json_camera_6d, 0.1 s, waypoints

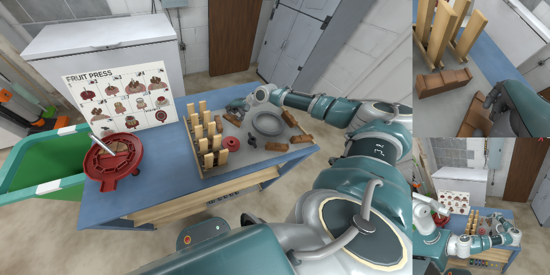R 148 -109 743, -3 61 79, -72 -57 40, 22, tips 17 21 106, 17 72 108, 6 44 74, -10 40 66, -21 39 60. Base. Head -18 55. Camera 587, 0 -57 -82
{"arm": {"position": [0.148, -0.109, 0.743], "rotation": [-0.694, 0.559, -0.454, -0.719, -0.566, 0.403], "gripper": 0.022, "thumb": [0.017, 0.021, 0.106], "index": [0.017, 0.072, 0.108], "middle": [0.006, 0.044, 0.074], "ring": [-0.010, 0.040, 0.066], "little": [-0.021, 0.039, 0.060]}, "base": [0.000, 0.000, 0.000], "head": [-0.322, 0.962]}

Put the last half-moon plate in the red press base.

{"arm": {"position": [0.147, -0.103, 0.754], "rotation": [-0.683, 0.566, -0.461, -0.729, -0.555, 0.400], "gripper": 0.021, "thumb": [0.017, 0.022, 0.106], "index": [0.017, 0.072, 0.107], "middle": [0.006, 0.044, 0.074], "ring": [-0.010, 0.040, 0.066], "little": [-0.022, 0.040, 0.059]}, "base": [0.000, 0.000, 0.000], "head": [-0.304, 0.955]}
